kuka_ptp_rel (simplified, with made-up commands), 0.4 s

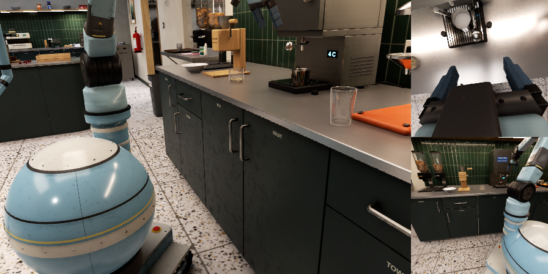R joints 126 25 73 103 -24 44 -3, 415 -600 1136, 32 -32 -89, -70 -71 1, 94. Camera -812 -873 1133, 86 39 -33, 40 -92 -4

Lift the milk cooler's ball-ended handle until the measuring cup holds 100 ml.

END
